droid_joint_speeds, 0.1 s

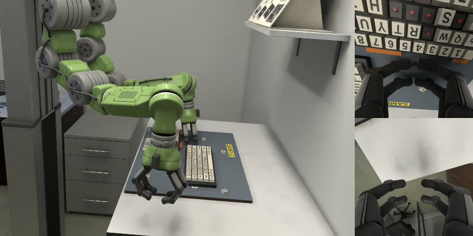R joints 39 -17 78 40 41 -125 21, 407 -475 96, -2 -5 -100, 96 -28 0, 28, tips 18 -22 131, 18 22 131, -18 22 131, -18 -22 131. L joints -8 -13 36 80 37 -116 -37, 485 151 18, 16 2 -99, -12 99 0, 9, tips 18 14 131, 18 -12 130, -18 -8 128, -18 8 128. Torso joints 808. Base. Camera 459 -1273 575, -2 95 -31, 100 5 7

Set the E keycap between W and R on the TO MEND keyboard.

[0.00, 0.00, 0.00, 0.00, 0.00, 0.00, 0.00, 0.79, 0.000, 0.000, 0.000, 0.000, 0.000, 0.000, 0.000, 0.000, 0.000, 0.000, 0.000, 0.000, 0.01, -0.03, 0.10, 0.03, 0.08, -0.15, 0.07, 1.00, 0.000, 0.000, 0.000, 0.000, 0.000, 0.000, 0.000, 0.000, 0.000, 0.000, 0.000, 0.000, 0.000, 0.000, 0.000, 0.00]
